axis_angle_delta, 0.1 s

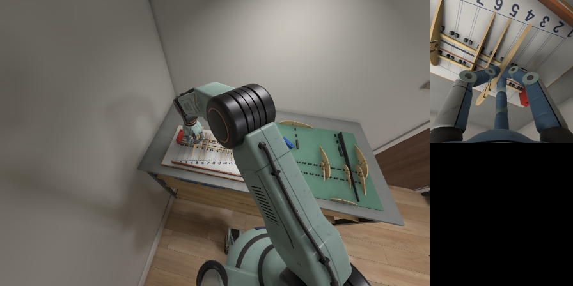R 439 414 93, -1 -6 -100, 4 100 -6, 0, tips 0 -11 146, 5 4 146, -6 4 146. Base. Camera 37 225 737, 53 11 -84, 20 -98 0

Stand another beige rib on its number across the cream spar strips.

position: 0.0 0.6 -1.5; rotation: 0.24 0.05 0.97 1.7; gripper: 0.5; thumb: 0.0 1.5 -0.8; index: -1.8 -1.1 -1.2; middle: 1.7 -1.1 -1.3
base: 0.0 0.0 0.0
